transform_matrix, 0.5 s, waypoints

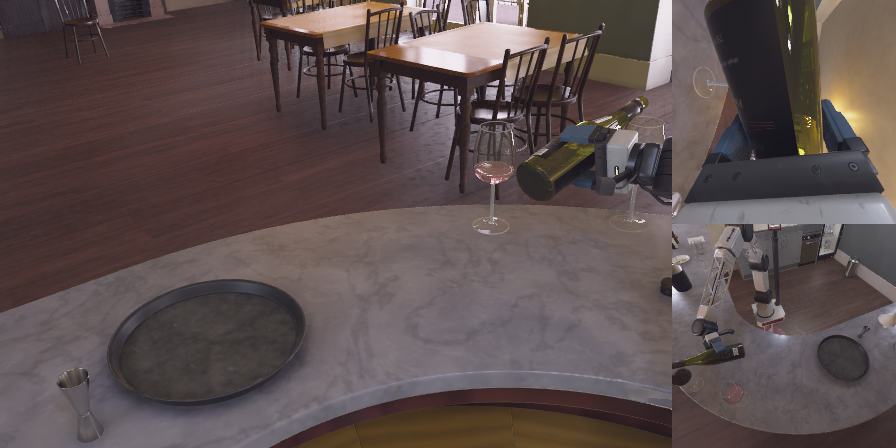R 790 -367 1264, 94 33 -7, -2 25 97, 79. Camera 76 517 1709, 78 -43 -46, -51 -86 -6
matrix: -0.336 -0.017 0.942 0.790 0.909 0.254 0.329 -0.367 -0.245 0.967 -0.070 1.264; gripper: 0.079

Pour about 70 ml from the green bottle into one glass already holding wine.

matrix: -0.419 -0.054 0.906 0.821 0.871 0.259 0.418 -0.279 -0.257 0.964 -0.062 1.275; gripper: 0.069
